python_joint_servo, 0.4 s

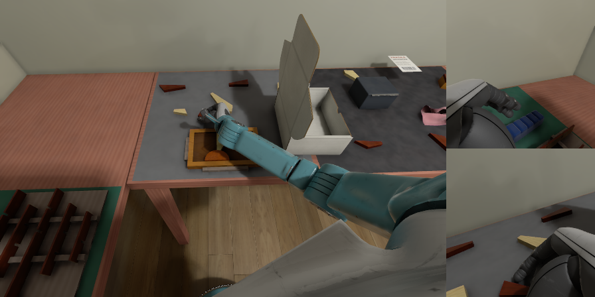R joints 31 19 -30 74 -21 -38 124, 668 -231 12, 70 45 -56, 55 -84 1, 14, tips 16 26 124, 15 67 125, 6 44 74. L joints -40 30 46 133 65 -41 52, 359 421 159, 58 -58 -57, -71 -71 0, 96, tips 15 12 123, 21 -106 124, 4 -106 125. Torso joints 304. Base. Head -27 53. Camera 135 -34 552, 54 -28 -79, -46 -89 0
right.servo_j([0.546, 0.332, -0.530, 1.285, -0.372, -0.657, 2.170])
right.gripper.move(0.014)
right.move_thumb(0.016, 0.026, 0.124)
right.move_index(0.015, 0.067, 0.125)
right.move_middle(0.006, 0.044, 0.074)
left.servo_j([-0.692, 0.521, 0.811, 2.315, 1.133, -0.708, 0.913])
left.gripper.move(0.096)
left.move_thumb(0.015, 0.012, 0.123)
left.move_index(0.021, -0.106, 0.124)
left.move_middle(0.004, -0.106, 0.125)
torso.move(0.304)
base.move(0.000, 0.000, 0.000)
head.move(-0.476, 0.919)

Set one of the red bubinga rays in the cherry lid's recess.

right.servo_j([0.545, 0.330, -0.530, 1.282, -0.376, -0.656, 2.171])
right.gripper.move(0.007)
right.move_thumb(0.015, 0.031, 0.124)
right.move_index(0.015, 0.063, 0.125)
right.move_middle(0.006, 0.044, 0.075)
